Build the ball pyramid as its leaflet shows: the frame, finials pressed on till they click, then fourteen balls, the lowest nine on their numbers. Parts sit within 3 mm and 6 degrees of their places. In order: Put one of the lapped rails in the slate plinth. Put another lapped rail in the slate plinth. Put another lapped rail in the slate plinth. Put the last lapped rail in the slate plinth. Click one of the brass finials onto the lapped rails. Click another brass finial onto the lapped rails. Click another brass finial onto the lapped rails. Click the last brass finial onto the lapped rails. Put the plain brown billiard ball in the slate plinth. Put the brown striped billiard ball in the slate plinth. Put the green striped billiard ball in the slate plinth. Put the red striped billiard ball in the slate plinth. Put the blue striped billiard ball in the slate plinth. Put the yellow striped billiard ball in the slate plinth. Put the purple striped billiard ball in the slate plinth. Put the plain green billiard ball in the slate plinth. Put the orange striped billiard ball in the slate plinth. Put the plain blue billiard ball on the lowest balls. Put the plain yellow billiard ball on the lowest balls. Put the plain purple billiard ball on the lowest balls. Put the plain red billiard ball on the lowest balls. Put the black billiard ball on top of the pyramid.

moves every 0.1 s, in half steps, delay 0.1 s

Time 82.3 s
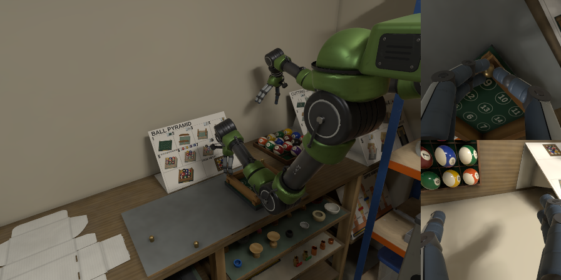C525 R569615600465594499422470445126t500425646i512574647m488574647e617575517 L508664512496600496526505596008t500512645i512490646m488486647e544637424

L493482489t500504500i500495500m500495500
L482466479t500514500i500487500m500488500
L457466454501498498500t500518500i500482501m500484500
L434478431i500484501m500488500
L417490414501496498500t500509500m500493500
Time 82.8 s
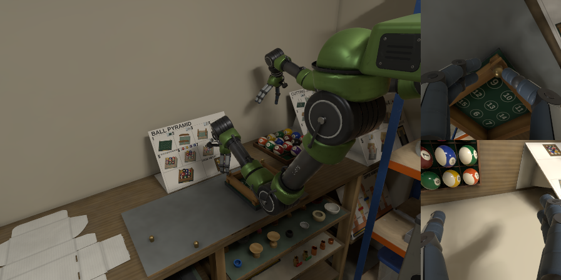C525 R569615601465594499422470445126t500425646i512574647m488574647e617575517 L504660507496600496526504597037t500527645i512475646m488472647e543637423

L413496408
L411498407
L413500408501498498500
L412498410
L412498410501496498500
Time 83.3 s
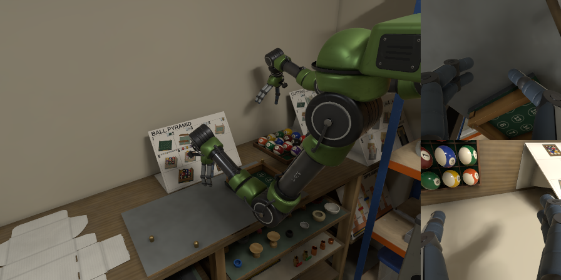C525 R569615600465594499422470445126t500425646i512574647m488574647e617575517 L484659487498600498524503597048t500533645i512469647m488468647e537639415

L412498410
L413498408500496500500
L413498408
L414498409502498501500
L414498409503498499500
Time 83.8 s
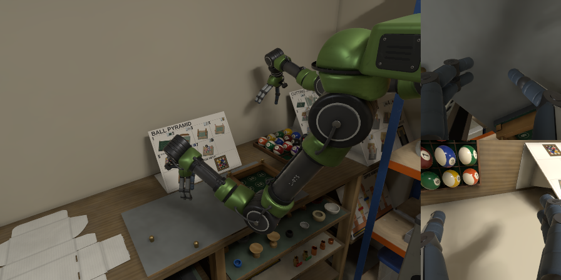C525 R569615600465594499422470445126t500425646i512574647m488574647e617575517 L464659467498600498521502598048t500533645i512469647m488468647e529638408

L414498409
L412498410500498500500
L412500410500496500500
L412500410
L417504412
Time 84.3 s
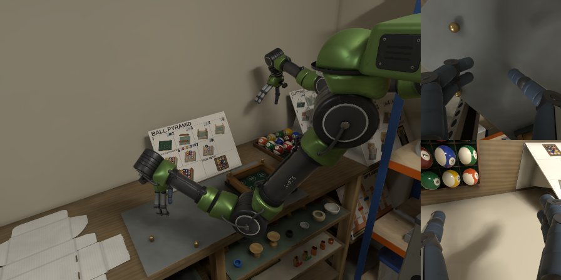C525 R569615600465594499422470445126t500425646i512574647m488574647e617575517 L444659447500600500520500598048t500533645i512469647m488468647e519634402

L432524426500498500500
L449546443
L472558466
L488554485
L501536496
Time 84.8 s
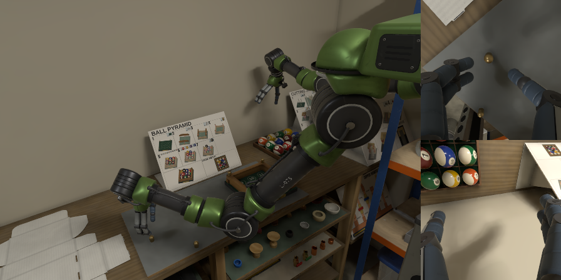C525 R569615600465594499422470445126t500425646i512574647m488574647e617575517 L432668433500600500518500598048t500533645i512469647m488468647e511630396

L503516499
hold
hold
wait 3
L506496502
hold
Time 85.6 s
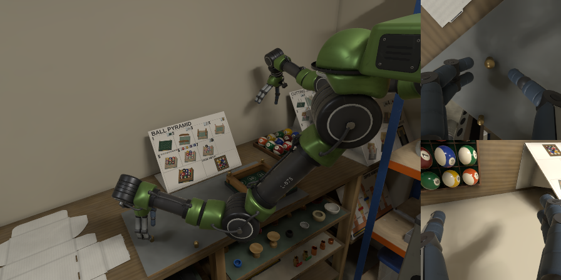C525 R569615600465594499422470445126t500425646i512574647m488574647e617575517 L431671433500600500518500598048t500533645i512469647m488468647e511631396

hold
hold
hold
L503512499t500492500i500509500m500509500
L503528499t500488500i500512500m500512500
L504538500t500488500i500512500m500512500
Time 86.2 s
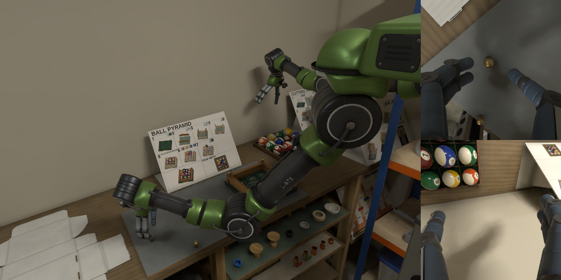C525 R569615600465594499422470445126t500425646i512574647m488574647e617575517 L432672433500600500518500598045t500532645i512470647m488469647e512631396

L504536500t500488500i500513500m500513500
L504524500t500489500i500511500m500512500
Lt500494498i500505498m500505498
Lt500498500i500503499m500503499
Lt500497499i500503499m500503499
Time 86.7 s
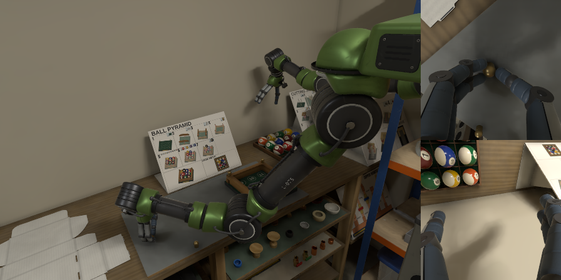C525 R569615600465594499422470445126t500425646i512574647m488574647e617575517 L432678433500600500518500598011t500514645i512487647m488487647e513632396

Lt500490497i500509498m500509498
Lt500482491i500515494m500515494
Lt500479489i500518492m500517492
L503494499t500482491i500516493m500514494
L503470499t500485493
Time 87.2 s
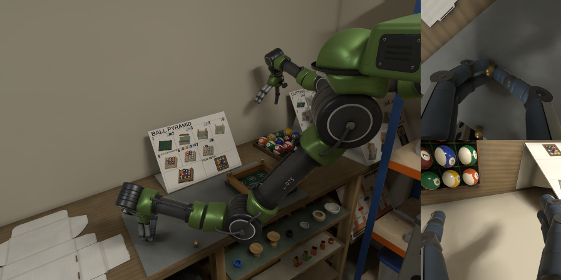C525 R569615600465594499422470445126t500425646i512574647m488574647e617575517 L432678433500600500518500598005t500511643i512489646m488490646e513632396

L503442499i500514494m500513495
L506408500t500486494
L516390504i500512495m500512495
L548400515500498500500t500487495
L581426528t500488495m500511495
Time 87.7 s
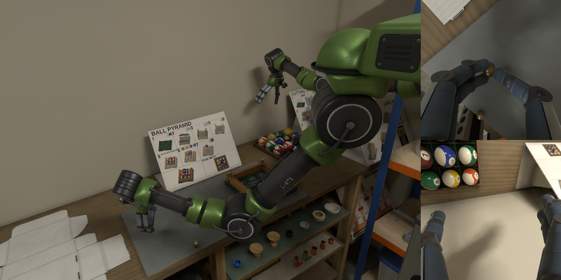C525 R569615600465594499422470445126t500425646i512574647m488574647e617575517 L433665434499600500518500598004t500511644i512490646m488490646e511631396

L610462536501496498500i500511495
L621482541t500489495m500510496
L627496543501496498500i500510496
L627498543
L627500543501496498500t500490496m500509496
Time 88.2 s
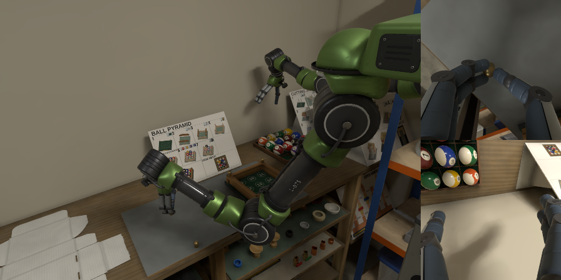C525 R569615600465594499422470445126t500425646i512574647m488574647e617575517 L454656442499600500516500599005t500511644i512490646m488490646e525638398

L627500543
L625500542500496500500
L625498542500496500500
L625498542
L625498542501496498500
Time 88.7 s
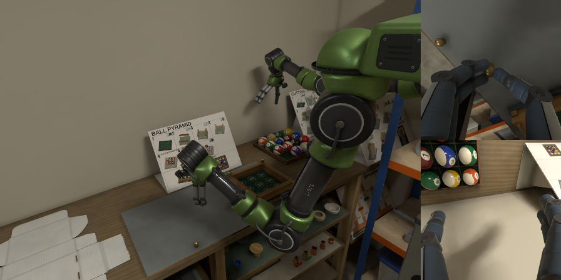C525 R569615600465594499422470445126t500425646i512574647m488574647e617575517 L482656451499600500513500599005t500512644i512490646m488490646e544645396

L625500542
L625498542501496498500
L625498542
L625500542501496498500
L623502541t500491496i500509496
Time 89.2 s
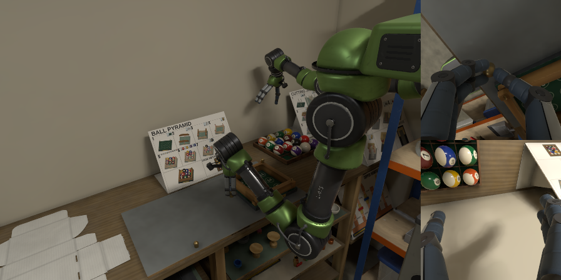C525 R569615600465594499422470445126t500425646i512574647m488574647e617575517 L507656460499600500511500599005t500512644i512490646m488490646e557648392

L618506539503496499500
L588518528
L552530515
L521526506
L508514501500500500500
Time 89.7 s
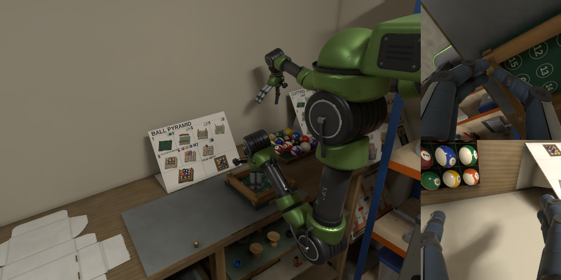C525 R569615600465594499422470445126t500425646i512574647m488574647e617575517 L532659469500600500508500600005t500512644i512490646m488490646e564649386

hold
L501500498
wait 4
L499500497
hold
hold
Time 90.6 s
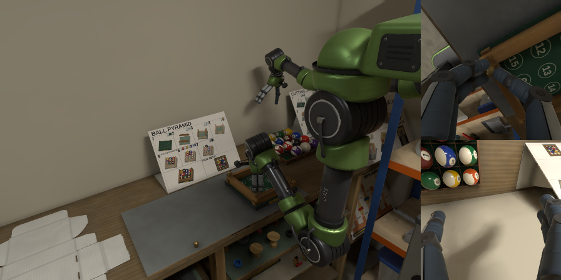C525 R569615600465594499422470445126t500425646i512574647m488574647e617575517 L533661470500600500508500600005t500512644i512490646m488490646e564649385

hold
L501504498496500499500
L499510497494500500500
L498514499
L500514500
L503510499
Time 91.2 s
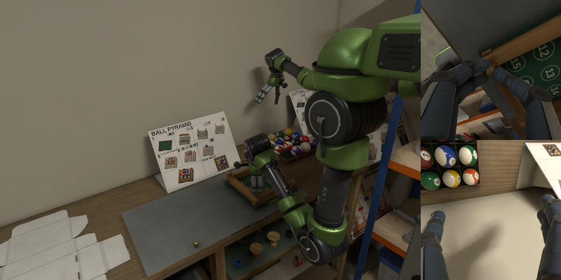C525 R569615600465594499422470445126t500425646i512574647m488574647e617575517 L532662469500600497508503600005t500512644i512490646m488490646e564649386

hold
hold
hold
L501508498
L501516498
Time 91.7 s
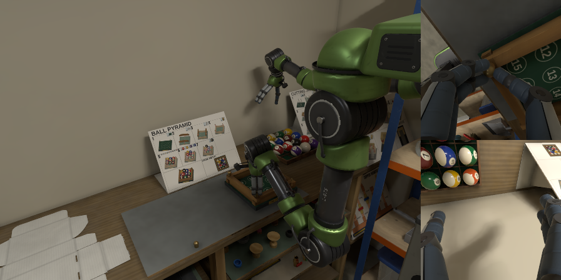C525 R569615600465594499422470445126t500425646i512574647m488574647e617575517 L532664469500600497508503600005t500512644i512490646m488490646e564649385

L501522498
L501524498t500489496i500510496m500510496
L501524498t500488496i500511496m500511496
L501520498t500485494i500512496
L501506498t500485493m500512496
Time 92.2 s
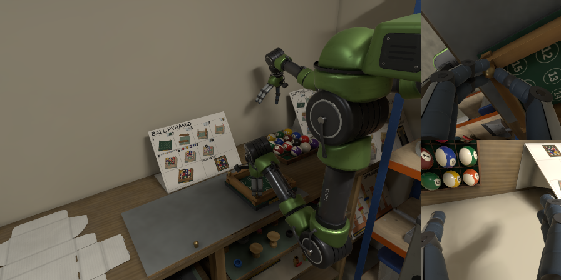C525 R569614600465594499422470445126t500425646i512574647m488574647e617575517 L532665469499600498508502600005t500512644i512490645m488490645e565649384

L501492498
L501490498
hold
Lt500487494i500511495m500511495
Lt500488495
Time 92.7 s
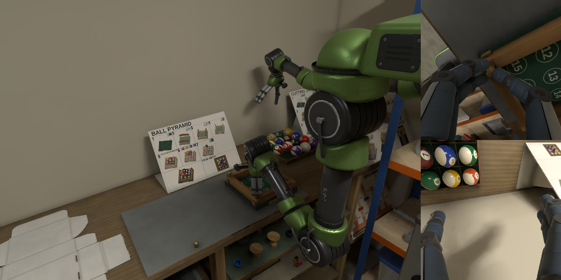C525 R569615601465594499422470445126t500425646i512574647m488574647e617575517 L532665470500600497508503600004t500511644i512490646m488490646e565649385

Lt500489496i500510496m500510496
Lt500492497i500507497m500507497
L501498498t500497499i500502499m500502499
Lt500501499i500499500m500499500
Lt500502500i500498500m500498500
L499496497t500503500i500497500m500497500
L493482491t500504500i500495500m500496500
L479468482500498500500t500513501i500485500m500484500
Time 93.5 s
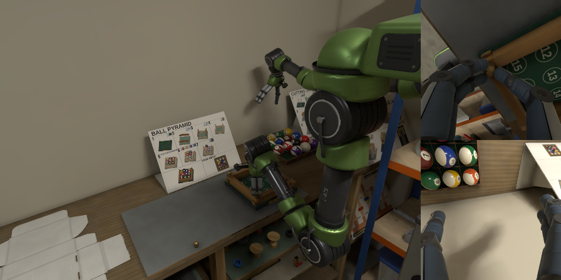C525 R569615600465594499422470445126t500425646i512574647m488574647e617575517 L532664469500600497508503600009t500514644i512488646m488488646e565649385

L451468460500494500500t500518501i500481500m500480500
L424478440500492500500m500484500
L407490427500490500500i500491500
L403496422502490501500
L401500421502490501500
